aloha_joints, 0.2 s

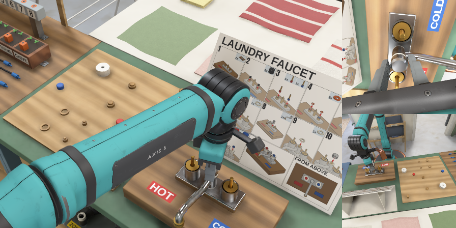R joints 18 -9 109 0 80 -119, 534 -153 122, 0 0 -100, -98 -19 0, 36. Camera 4 -327 873, 61 32 -72, 47 -88 0
[0.313, -0.165, 1.902, 0.001, 1.402, -2.071, 0.33]

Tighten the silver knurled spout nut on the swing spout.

[0.311, -0.163, 1.902, 0.001, 1.403, -2.197, 0.00]
